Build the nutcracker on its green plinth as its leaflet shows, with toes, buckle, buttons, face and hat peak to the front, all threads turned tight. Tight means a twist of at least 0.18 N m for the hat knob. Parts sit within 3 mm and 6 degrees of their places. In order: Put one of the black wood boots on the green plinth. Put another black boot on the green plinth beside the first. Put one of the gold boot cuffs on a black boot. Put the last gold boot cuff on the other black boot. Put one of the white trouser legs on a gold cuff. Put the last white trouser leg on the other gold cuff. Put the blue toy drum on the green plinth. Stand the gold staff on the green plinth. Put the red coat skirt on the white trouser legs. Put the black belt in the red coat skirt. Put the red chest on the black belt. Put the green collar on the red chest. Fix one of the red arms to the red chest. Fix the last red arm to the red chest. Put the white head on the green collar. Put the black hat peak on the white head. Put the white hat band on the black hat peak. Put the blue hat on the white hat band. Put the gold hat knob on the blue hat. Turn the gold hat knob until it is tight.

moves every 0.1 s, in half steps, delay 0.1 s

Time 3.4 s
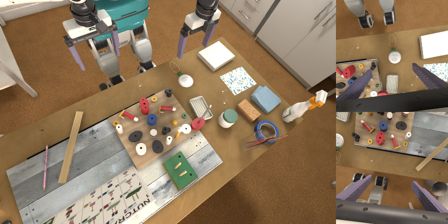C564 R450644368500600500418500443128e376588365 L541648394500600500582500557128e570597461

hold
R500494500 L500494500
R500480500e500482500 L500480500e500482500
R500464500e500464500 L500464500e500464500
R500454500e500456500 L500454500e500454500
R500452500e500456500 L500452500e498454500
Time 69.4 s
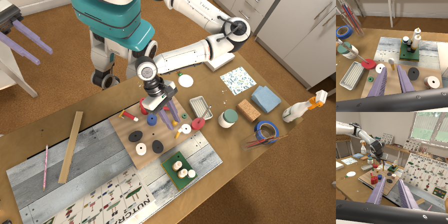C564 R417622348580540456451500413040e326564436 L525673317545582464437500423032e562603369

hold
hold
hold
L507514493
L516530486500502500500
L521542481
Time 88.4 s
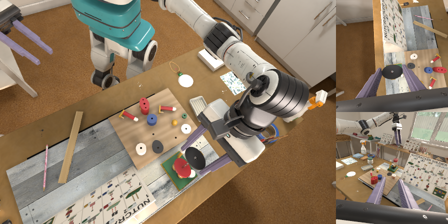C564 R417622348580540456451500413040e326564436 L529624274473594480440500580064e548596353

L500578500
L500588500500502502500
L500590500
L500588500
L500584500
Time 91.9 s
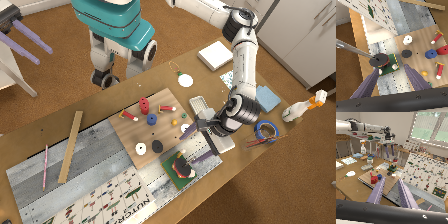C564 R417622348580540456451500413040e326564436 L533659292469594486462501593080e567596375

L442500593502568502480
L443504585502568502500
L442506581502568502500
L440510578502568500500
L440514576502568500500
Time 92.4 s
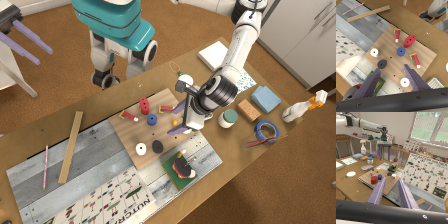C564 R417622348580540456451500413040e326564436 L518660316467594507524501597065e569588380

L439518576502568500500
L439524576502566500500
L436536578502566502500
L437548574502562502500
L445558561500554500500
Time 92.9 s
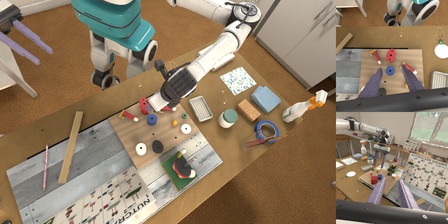C564 R417622348580540456451500413040e326564436 L501666337478594526577501564060e567596375

L459564545500542500500
L476556525500528500500
L490540511500518502500
L497520504
L500506500
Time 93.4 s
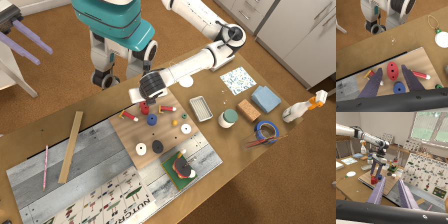C564 R417622348580540456451500413040e326564436 L492680348488594532595501532060e561609369

hold
hold
L500524500502500498500
L500546500
L500550500500500498500
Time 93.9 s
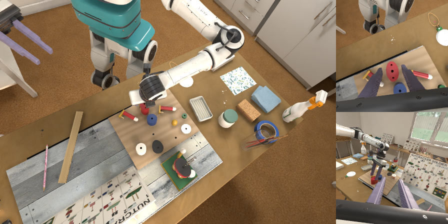C564 R417622349580540456451500413040e326564436 L492685348489594533595500532060e561610368

L500538498498500498460
L500522500500500500460
L502508500500500500460
hold
hold
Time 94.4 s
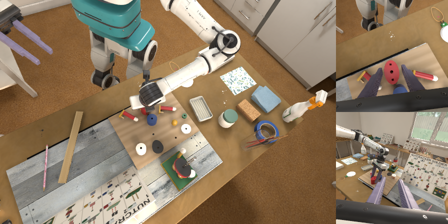C564 R417622348580540456451500413040e326564436 L492692348489594533595499532054e559614368

L498498500500500500460
L498496500500498500490
L500476500500494500490
L503450496500488500490
L506422489500470500500
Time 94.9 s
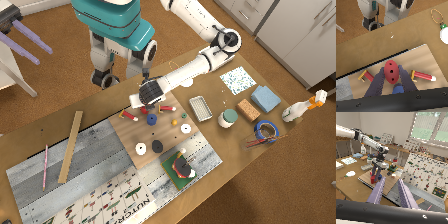C564 R417622348580540456451500413040e326564436 L492688347489594532594499535041e560613368

L509406479500450500500
L514404472500438500500
L517412466502436502500
L518422462502436502500
L518430460500436500500
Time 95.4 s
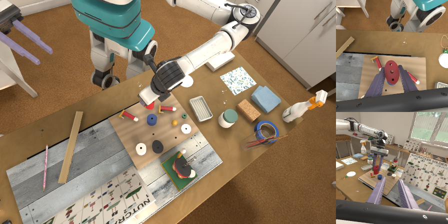C564 R417622348580540456451500413040e326564436 L496664340474594523565500576041e567596375

L520434458500436500500e515454537
L520438458500436500500
L520442458500434500500
L520446458500434500500
L522446459500436500500
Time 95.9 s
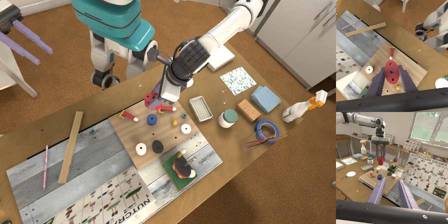C564 R417622348580540456451500413040e326564436 L501647329466594503509500600041e571583385

L522448457500436500500
L522450457500436500500
L522452457500436500500
L523452455500436500500
L523452455500434500500
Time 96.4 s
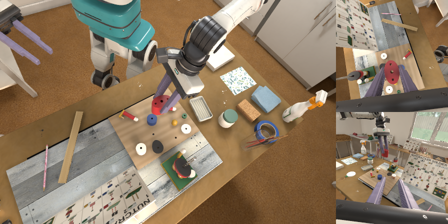C564 R417622348580540456451500413040e326564436 L507633318470594484450499587041e571577389

L523454453498434500500e495506481
L525456453498436500500e494510475
L527456451500436500500e488504468
L527458451500436500500e482474473
L528458447500436500500
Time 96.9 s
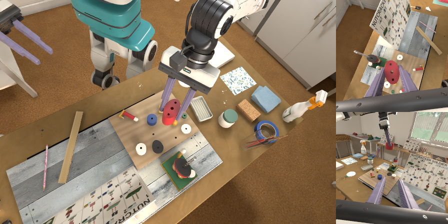C564 R417622348580540456451500413040e326564436 L514621305485594470409499542041e569577384

L528454443498436500500
L529454441498436502500
L533456436498436500500
L536462430498438500500
L537468427498440500500
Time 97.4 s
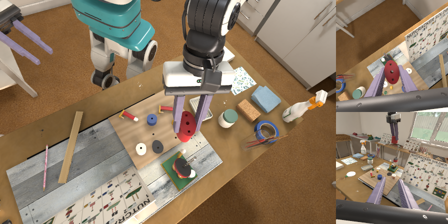C564 R417622348580540455451500413040e326564436 L523609289505594467401499483041e557556378

L536488430498446500500
L533510440498456500500
L524526461496468499500
L513530482498478500500
L505520495498488500500
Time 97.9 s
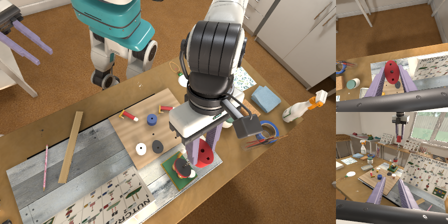C564 R417622348580540456451500413040e326564436 L531610274518594471417499444041e541549366

L502508498
hold
hold
L500502502500496500500
L499504504500492500500
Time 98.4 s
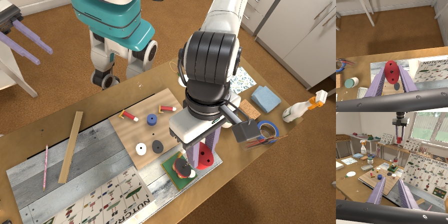C564 R417622348580540456451500413040e326564436 L531612273519594471419499441041e540550365

L499506504
L500506502
L502508500
L502508500
L500510500
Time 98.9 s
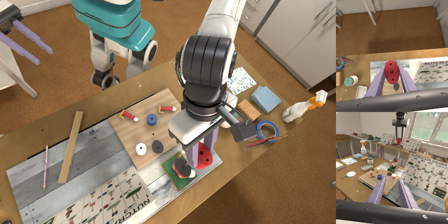C564 R417622348580540456451500413040e326564436 L531614274520594472421499439041e540550365

L500512500
L500530500
L500550500
L500578500
L500596500
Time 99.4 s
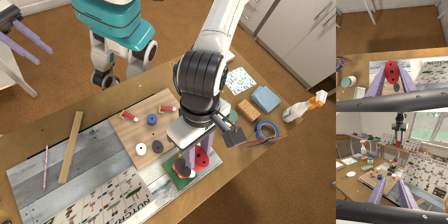C564 R417622348580540456451500413040e326564436 L531622274521594472421499439041e541551364

L500602500e509534481
L500600500500500500500e505536479
L500590500
L500576502
L500554500
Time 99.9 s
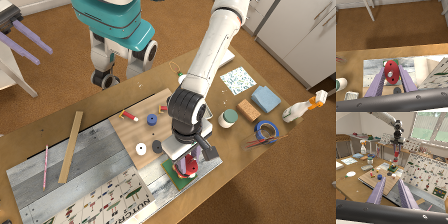C564 R417622348580540456451500413040e326564436 L531649274521594472421499438041e542560359

L500534500
L500516500
hold
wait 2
L500502500500500500515
hold
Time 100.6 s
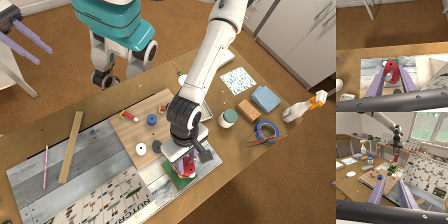C564 R417622348580540456451500413040e326564436 L531655274521594472421499438041e542562357

hold
L500502500
hold
hold
L493496509
L480488525
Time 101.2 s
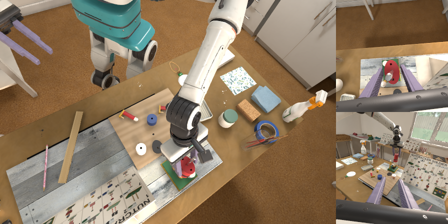C564 R417622348580540456451500413040e326564436 L531656274521594472421499439056e542562357

L469482548502496500500
L459482571502488500500
L468496592504478503500
L490516610505466505500
L514536615507454507486e532496533
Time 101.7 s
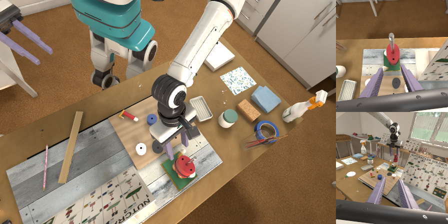C564 R417622348580540456451500413040e326564436 L523653289522594475427499432056e544555363

L528550615509446507500
L537560608509444509500
L544566603507442509500
L547572598505444509500
L547576592505446509500
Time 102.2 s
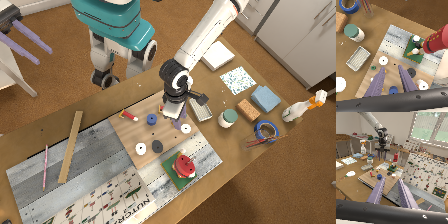C564 R417622348580540456451500413040e326564436 L530666319523597491467499406042e553556372

L541574577503454508500
L534570559501464506500
L524560542502476502500
L515548522502486502500
L507530509500492502500e501516490
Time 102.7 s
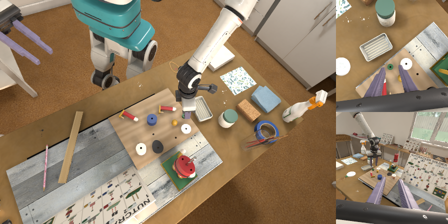C564 R417622348580540456451500413040e326564436 L540685338518598501505500400042e559562375

L502512502500496500500
hold
L500500500
hold
L500510500
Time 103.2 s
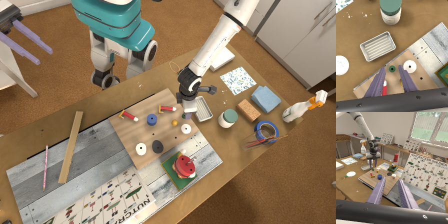C564 R417622348580540456451500413040e326564436 L541689339517598501509500400042e559564374

L500530500
L500542500
L500540500
L500528500500500500460
L500512500500500500460
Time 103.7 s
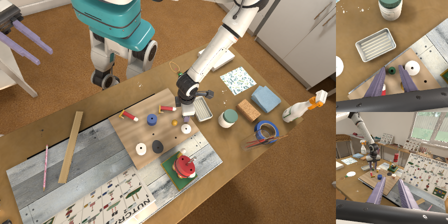C564 R417622348580540456451500413040e326564436 L541697339517598502509500400042e561571372

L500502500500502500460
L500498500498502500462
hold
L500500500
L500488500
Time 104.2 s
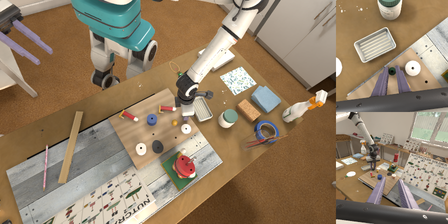C564 R417622348580540456451500413040e326564436 L541698339517598501508499400022e562573372

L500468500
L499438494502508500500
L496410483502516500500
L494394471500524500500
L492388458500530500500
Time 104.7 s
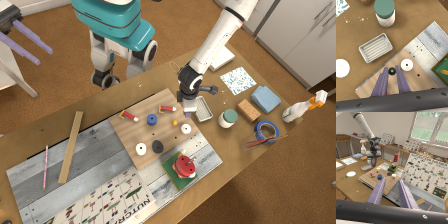C564 R417622348580540456451500413040e326564436 L541682336517598500500500400023e558561375

L491390448502532500500
L491394438502536500500
L490398430500538500500
L487402423500540500500
L485406419500540500500
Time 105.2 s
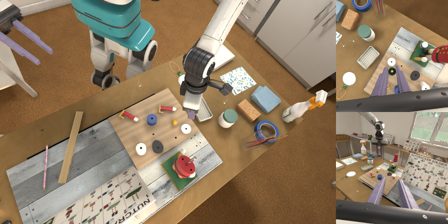C564 R417622348580540456451500413040e326564436 L538653320516598494467500406023e556551384

L486410415500540500500
L487412411500540500500
L487416409498540500500
L485422407498536500500
L483426405498532500500
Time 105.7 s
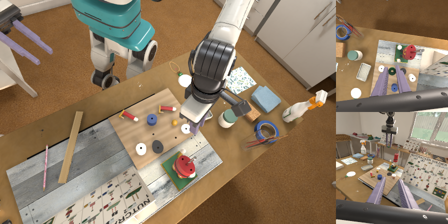C564 R417622348580540455451500413040e326564436 L534629297513599489435500424023e552551376

L485440407498528500500
L488458417498522500500
L491480436498514500500
L494502457498510500500
L497510475
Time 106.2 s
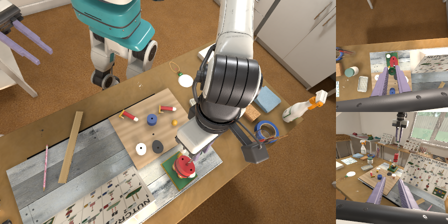C564 R417622348580540455451500413040e326564436 L531617276510599487421500439023e536552360

L499506490498502500500
hold
L502500500498500500500
hold
hold
